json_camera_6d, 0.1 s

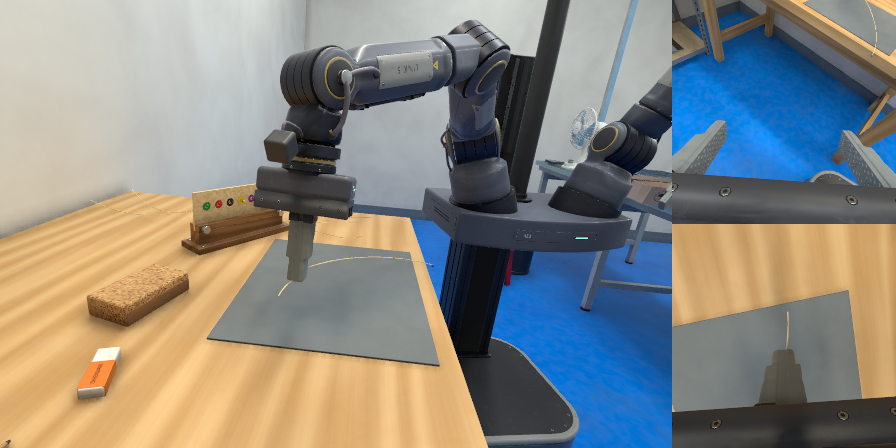R -47 56 466, -12 98 16, -98 -15 16, 0. L 638 -17 655, -74 65 -20, -54 -39 75, 110. Camera 1077, 7 -95 -31
{"right": {"position": [-0.047, 0.056, 0.466], "rotation": [-0.181, 0.132, -0.975, -0.976, -0.148, 0.162], "gripper": 0.000}, "left": {"position": [0.638, -0.017, 0.655], "rotation": [-0.403, -0.659, -0.635, -0.542, -0.387, 0.746], "gripper": 0.110}}

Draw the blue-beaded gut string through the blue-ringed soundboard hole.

{"right": {"position": [-0.070, 0.041, 0.483], "rotation": [-0.406, 0.050, -0.912, -0.897, -0.215, 0.388], "gripper": 0.000}, "left": {"position": [0.638, -0.017, 0.655], "rotation": [-0.403, -0.660, -0.635, -0.542, -0.386, 0.746], "gripper": 0.110}}
